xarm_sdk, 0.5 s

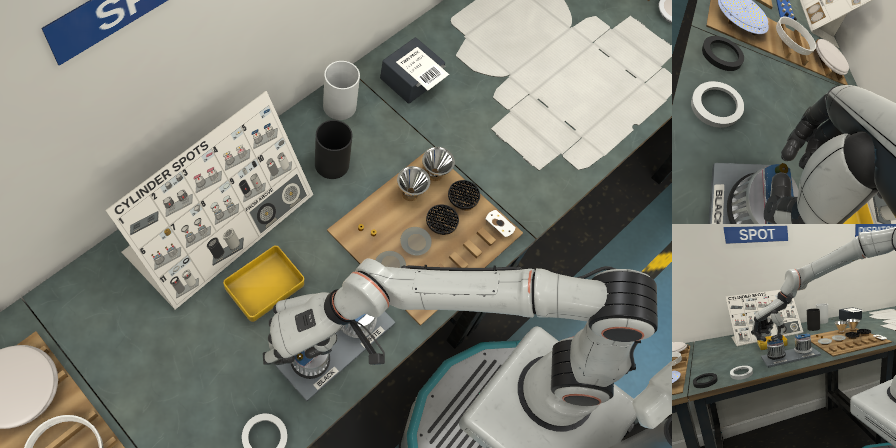R 510 353 88, 1 -1 -100, 59 81 0, 7, tips 24 46 154, 25 87 157, 9 62 105, -14 57 94, -30 56 85. Base. Camera 214 678 1566, 26 -36 -89, -76 -65 4
arm.set_servo_cartesian([510.5, 353.5, 88.4, 179.9, 0.7, 144.1])
arm.set_gripper_position(47)
arm.move_thumb(24.2, 45.7, 154.2)
arm.move_index(25.3, 87.3, 157.0)
arm.move_middle(8.9, 61.7, 105.2)
arm.move_ring(-13.7, 57.3, 94.1)
arm.move_little(-30.3, 55.7, 84.9)
base.move(0.0, 0.0, 0.0)

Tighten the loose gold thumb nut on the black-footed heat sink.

arm.set_servo_cartesian([510.9, 353.6, 87.2, 179.6, 0.2, 145.4])
arm.set_gripper_position(1)
arm.move_thumb(24.2, 50.7, 155.2)
arm.move_index(25.3, 81.3, 157.0)
arm.move_middle(8.7, 62.0, 105.2)
arm.move_ring(-13.7, 57.2, 93.7)
arm.move_little(-30.1, 55.3, 84.4)
